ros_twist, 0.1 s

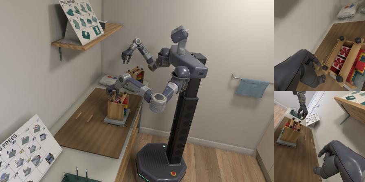R 402 -380 355, 18 18 -97, 69 68 26, 18, tips 15 24 124, 15 70 126, 7 44 74, -10 40 66, -21 39 59. L 527 96 254, 1 -1 -100, -66 75 -1, 17, tips 15 -24 124, 15 -69 126, 7 -43 74, -10 -40 66, -21 -39 60. Base. Camera 587 1375 1024, -16 -86 -48, -99 13 9

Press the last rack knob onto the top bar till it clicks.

right_twist: {linear: {x: -0.003, y: 0.002, z: 0.002}, angular: {x: 0.00, y: 0.00, z: 0.00}}
right_gripper: {position: 0.017}
right_thumb: {thumb_x: 0.000, thumb_y: 0.000, thumb_z: 0.000}
right_index: {index_x: 0.000, index_y: 0.000, index_z: 0.000}
right_middle: {middle_x: 0.000, middle_y: 0.000, middle_z: 0.000}
right_ring: {ring_x: 0.000, ring_y: 0.000, ring_z: 0.000}
right_little: {little_x: 0.000, little_y: 0.000, little_z: 0.000}
left_twist: {linear: {x: -0.090, y: 0.201, z: 0.095}, angular: {x: -0.14, y: -0.15, z: 0.05}}
left_gripper: {position: 0.017}
left_thumb: {thumb_x: 0.000, thumb_y: 0.000, thumb_z: 0.000}
left_index: {index_x: 0.000, index_y: 0.000, index_z: 0.000}
left_middle: {middle_x: 0.000, middle_y: 0.000, middle_z: 0.000}
left_ring: {ring_x: 0.000, ring_y: 0.000, ring_z: 0.000}
left_little: {little_x: 0.000, little_y: 0.000, little_z: 0.000}
cmd_vel: {linear: {x: 0.000, y: 0.000}, angular: {z: 0.00}}
